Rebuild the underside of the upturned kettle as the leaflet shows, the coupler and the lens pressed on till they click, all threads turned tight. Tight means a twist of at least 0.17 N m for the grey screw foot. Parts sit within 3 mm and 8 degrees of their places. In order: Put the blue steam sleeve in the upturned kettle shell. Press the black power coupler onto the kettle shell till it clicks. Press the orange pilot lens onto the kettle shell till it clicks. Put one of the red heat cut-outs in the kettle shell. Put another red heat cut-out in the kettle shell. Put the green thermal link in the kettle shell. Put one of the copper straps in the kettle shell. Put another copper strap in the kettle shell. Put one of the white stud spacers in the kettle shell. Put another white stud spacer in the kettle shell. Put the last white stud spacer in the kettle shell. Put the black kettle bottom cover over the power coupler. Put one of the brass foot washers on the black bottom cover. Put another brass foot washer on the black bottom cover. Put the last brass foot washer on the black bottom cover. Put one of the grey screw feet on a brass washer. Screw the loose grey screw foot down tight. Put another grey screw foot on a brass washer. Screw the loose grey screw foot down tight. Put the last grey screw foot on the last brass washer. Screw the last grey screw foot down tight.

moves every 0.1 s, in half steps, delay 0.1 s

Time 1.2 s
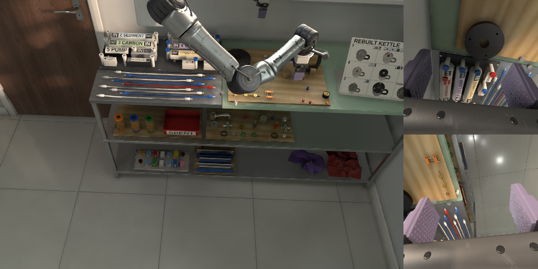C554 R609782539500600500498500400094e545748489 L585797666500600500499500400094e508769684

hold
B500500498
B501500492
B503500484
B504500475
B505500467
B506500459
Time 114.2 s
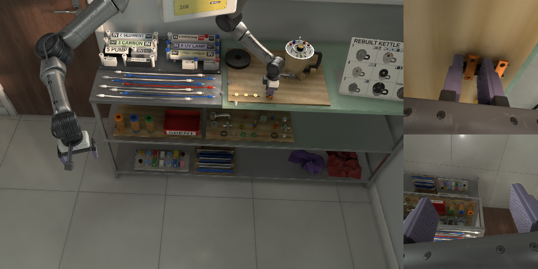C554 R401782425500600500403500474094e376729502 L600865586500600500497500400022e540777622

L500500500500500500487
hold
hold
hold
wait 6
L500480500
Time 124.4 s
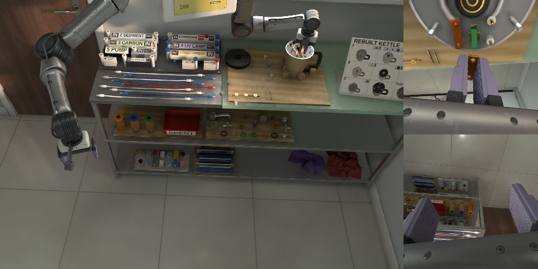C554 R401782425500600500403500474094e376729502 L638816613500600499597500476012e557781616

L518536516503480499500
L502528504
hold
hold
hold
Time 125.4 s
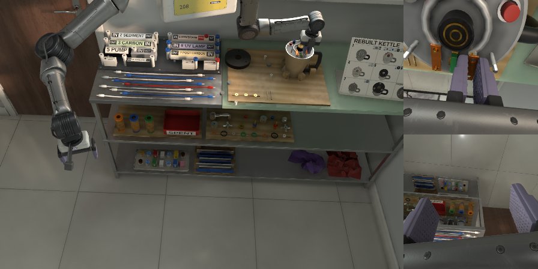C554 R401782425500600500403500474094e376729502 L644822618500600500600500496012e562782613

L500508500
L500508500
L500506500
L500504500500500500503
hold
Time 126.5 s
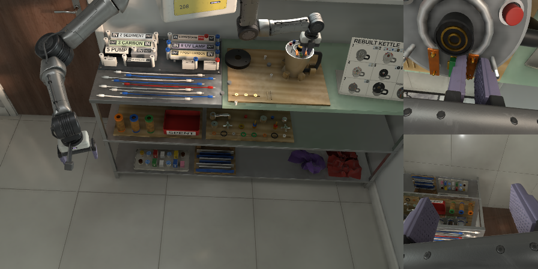C554 R401782425500600500403500474094e376729502 L644824618500600500600500496015e562782613

L486444500500512500500e487494523
L468440498500524500500e473490535
L438454496500546500500
L414476492499564502509
L398504491499574502500
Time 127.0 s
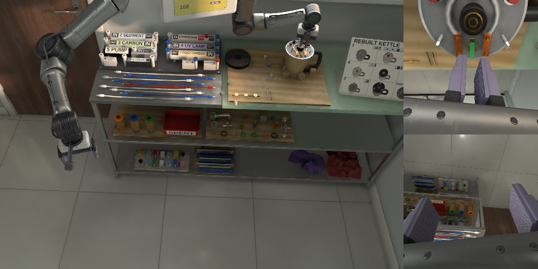C554 R401782425500600500403500474094e376729502 L632811617500600501594500466015e552778622

L399522489499574502500
L411550490499566502500
L431574493498554499500e438456548
L450592496498538499500e469454559
L461598501500528500500e488470540
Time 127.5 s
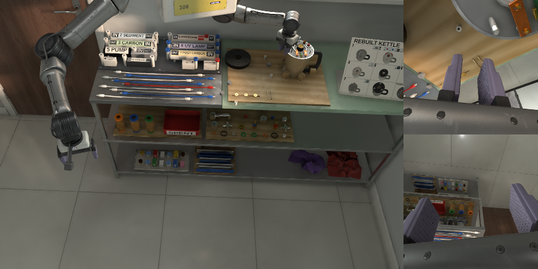C554 R401782425500600500403500474094e376729502 L613823615500600500566500425024e534771630

L469602496500522500500
L470602495500522500500
L473598497500520500500
L477590499500518500500
L485570497500512500500
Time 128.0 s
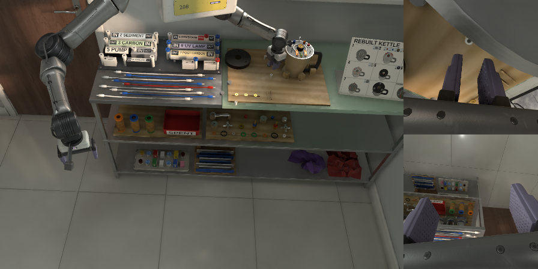C554 R401782425500600500403500474094e376729502 L605849615500600500550500413024e532768633

L493548500
L499524502
hold
hold
hold
L500508500
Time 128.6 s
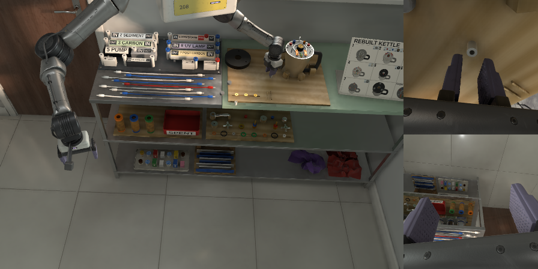C554 R401782425500600500403500474094e376729502 L603858615500600500546500411024e534770631

L502518501
L502524501
L500522500
L500520500
L500516500
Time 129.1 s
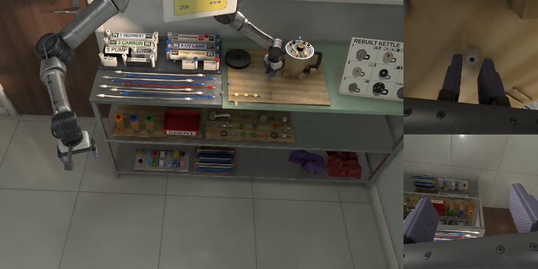C554 R401782425500600500403500474094e376729502 L604862615500600500547500412024e536772630

L500510500
hold
L500500500
L500500500500500500486
hold
L500500500
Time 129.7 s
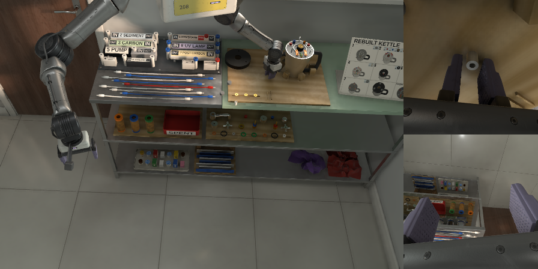C554 R401782425500600500403500474094e376729502 L603864615500600500547500411024e537772629

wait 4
L500500500500500500497
L500500500500500500497
L500500500500500500497
L500500500500500500505
hold
hold
hold
L500480500
L502458501
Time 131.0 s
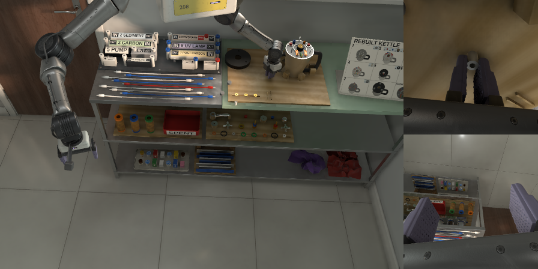C554 R401782425500600500403500474094e376729502 L603864615500600500547500411013e537772629

L505436503
L509424504
L517412504
L523404508
L528398509
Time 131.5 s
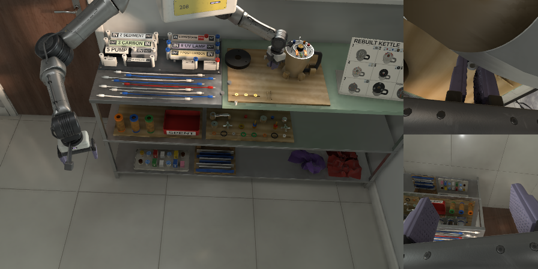C554 R401782425500600500403500474094e376729502 L606845616500600500547500412013e533768634

L532394509
L532394509
L538398511
L548414514
L557434515
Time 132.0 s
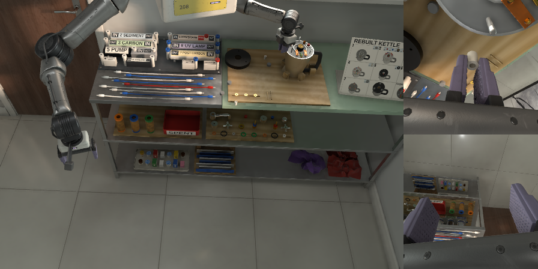C554 R401782425500600500403500474094e376729502 L614819618500600500547500411013e536762643

L552470512
L537500510
L517512504
L506506502
hold
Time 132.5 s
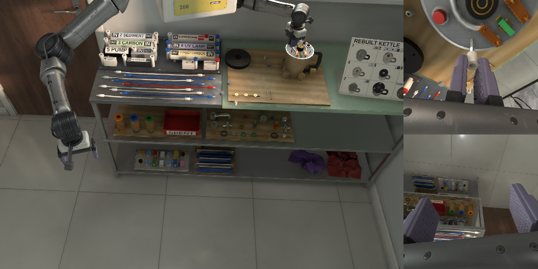C554 R401782425500600500403500474094e376729502 L624814621500600500547500411013e547762646

hold
hold
L500504500
L498506499
L498506499
hold
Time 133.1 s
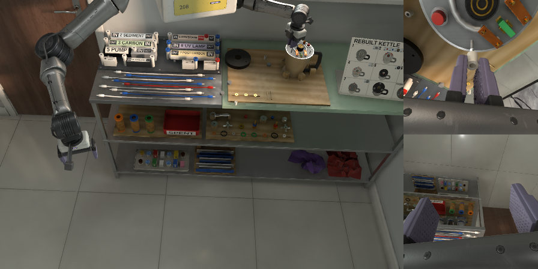C554 R401782425500600500403500474094e376729502 L624815620500600500547500411013e546762646

L500506500
L500508500
L500510500
L500510500
L500512500
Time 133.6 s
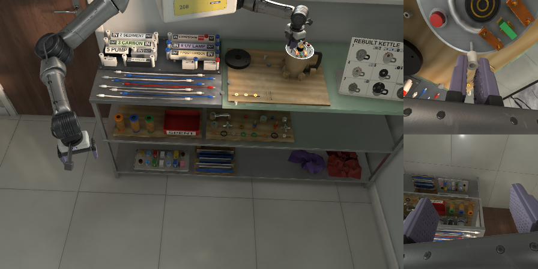C554 R401782425500600500403500474094e376729502 L624817621500600500547500411013e546762646

L500512500
L500510500
L500510500
L500510500
L500510500
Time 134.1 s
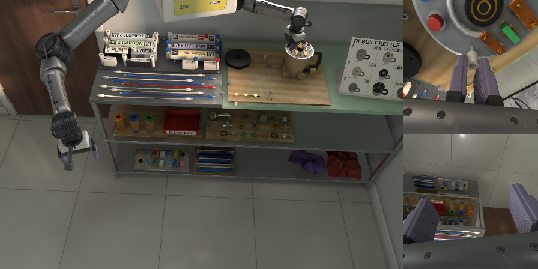C554 R401782425500600500403500474094e376729502 L624820621500600500546500411013e546763645

L500510500
L500512500
L500512500
L500510500
L500510500
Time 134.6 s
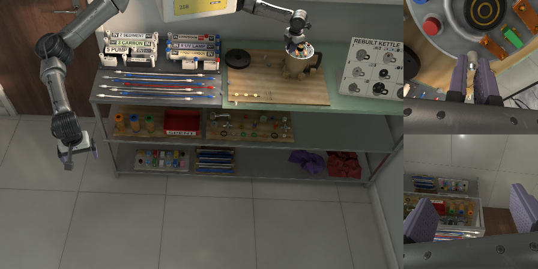C554 R401782425500600500403500474094e376729502 L624822621500600500547500411013e547764644

L500510500
hold
L500502500500500500510
L500502500498500499505
hold
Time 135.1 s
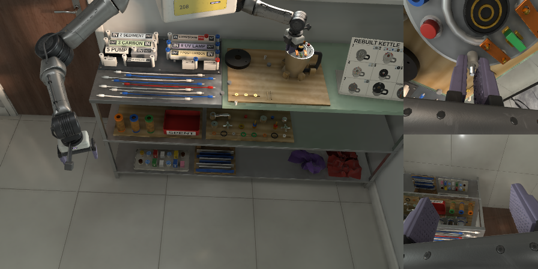C554 R401782425500600500403500474094e376729502 L624824621500600500547500412013e547764643

L500500500500500500500
hold
hold
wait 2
L500482500
L496462502
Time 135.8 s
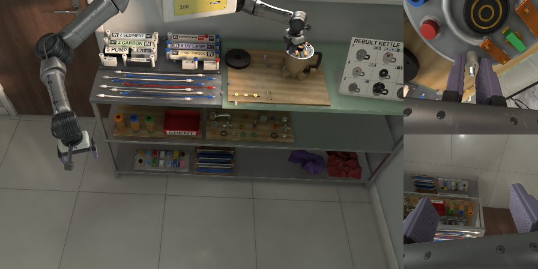C554 R401782425500600500403500474094e376729502 L624824621500600500547500412018e546764643

L487444508
L474440519
L451460535
L433492552500500500506
L432528563
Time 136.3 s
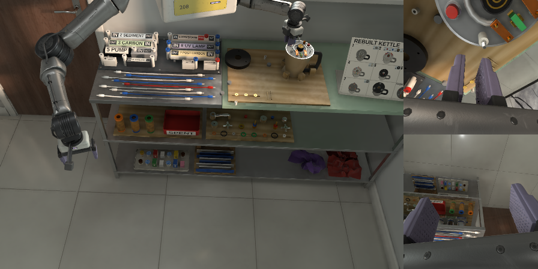C554 R401782425500600500403500474094e376729502 L617812626500600500547500412018e536757649

L446552568
L462570569
L469578566
L475580565
L475580565
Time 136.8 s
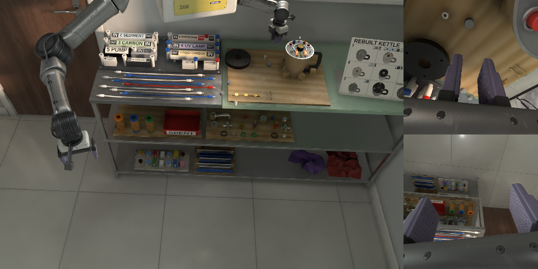C554 R401782425500600500403500474094e376729502 L606826641500600500547500411024e528754648

L477582564
L482582557
L500582533
L514580507
L518566490
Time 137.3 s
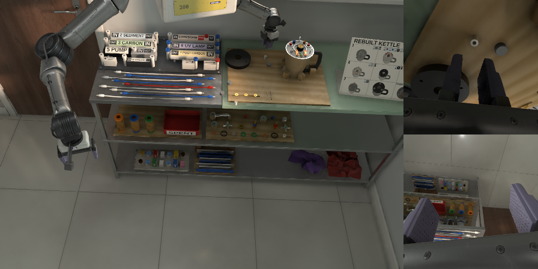C554 R401782425500600500403500474094e376729502 L601847656500600500547500412024e532757647

L510546492
L503524499
hold
hold
hold
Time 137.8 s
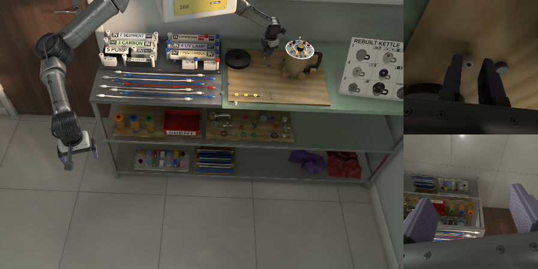C554 R401782425500600500403500474094e376729502 L604858655501600500547500411024e539763644

L500508500
L499518502
L500524500
L500524500
L500520500
L500516500
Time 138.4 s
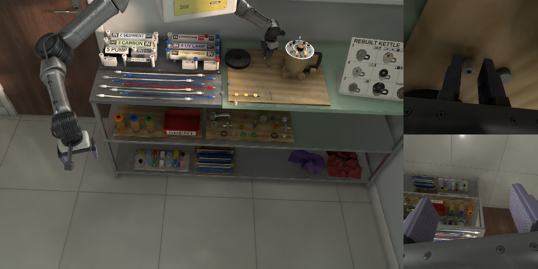C554 R401782425500600500403500474094e376729502 L604862655500600500546500411024e541764642

L500508500
hold
L500500500
L500500500500500500486
hold
hold
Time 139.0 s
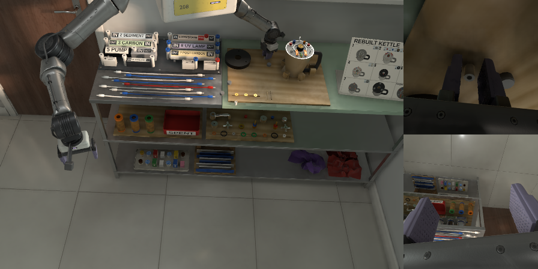C554 R401782425500600500403500474094e376729502 L604864655500600500547500412024e542765642

hold
hold
hold
hold
L500500500500500500497
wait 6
L500482500
L501460498
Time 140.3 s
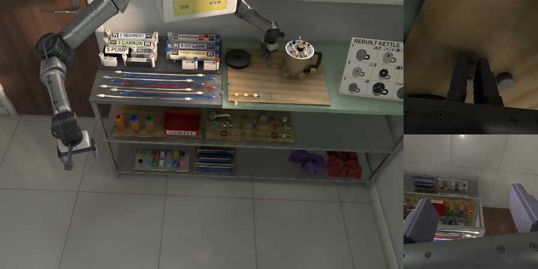C554 R401782425500600500403500474094e376729502 L604864655500600500547500412012e542765642

L506438499
L510426495e472476517
L519414489e476476518
L525408483
L532402480
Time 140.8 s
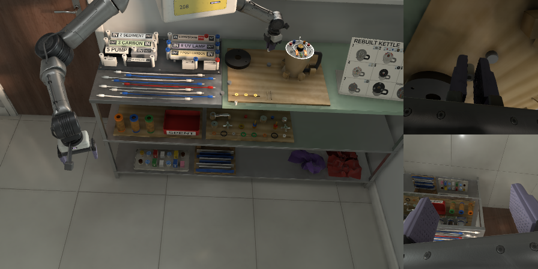C554 R401782425500600500403500474094e376729502 L606846653501600500547500411012e536760646

L537400476
L539400473
L543404471
L553414466499500502500
L566430457
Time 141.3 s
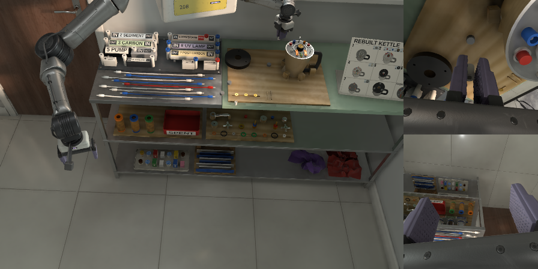C554 R401782425500600500403500474094e376729502 L616820646501600500547500412012e536753652

L582454448
L589474441
L590490439
L590496439
L586500441
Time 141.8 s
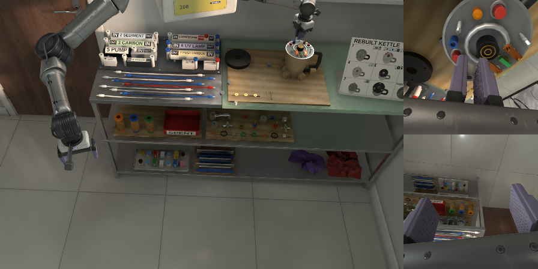C554 R401782425500600500403500474094e376729502 L637812632500600500547500412012e556756653

L581502445
L558510462
L534516477
L513512492
hold
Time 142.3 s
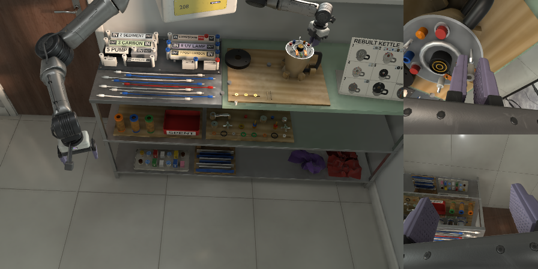C554 R401782425500600500403500474094e376729502 L652814622500600500547500412012e574761647

hold
hold
L500502500
hold
L502504501
L502504501
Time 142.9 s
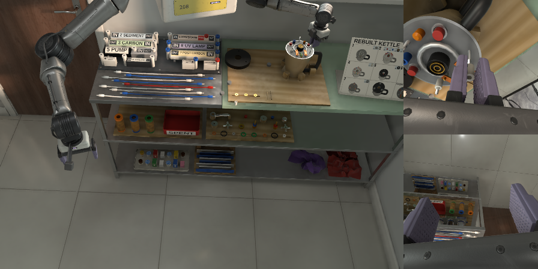C554 R401782425500600500403500474094e376729502 L653814622500600500547500412012e575761646

L500504500
L500506500
L500508500
L500510500
L500510500501500498500
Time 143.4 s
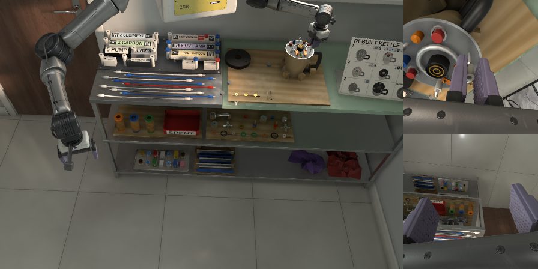C554 R401782425500600500403500474094e376729502 L653816622500600500547500411012e575761646

L500512500
L500510500
L500510500
L500510500
L500500500
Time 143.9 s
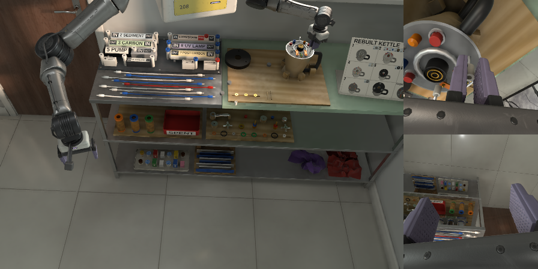C554 R401782425500600500403500474094e376729502 L653818622501600500547500411012e575762645

L497500501
hold
hold
hold
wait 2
L500498500
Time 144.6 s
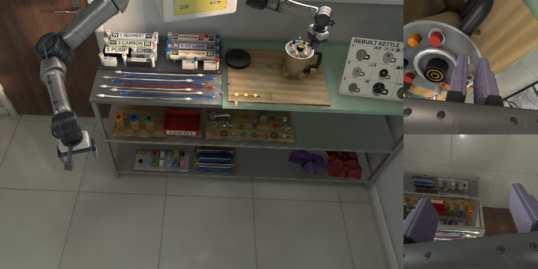C554 R401782425500600500403500474094e376729502 L653818622500600500547500412012e575762645

L498498499501500498500
hold
hold
L500504500
L500510500
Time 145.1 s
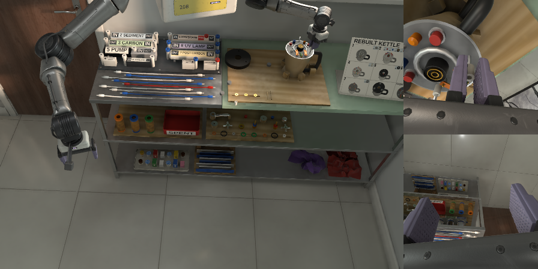C554 R401782425500600500403500474094e376729502 L653818622501600501547500412012e574762645

L500512500
L500512500
L500512500
L500512500
L500512500
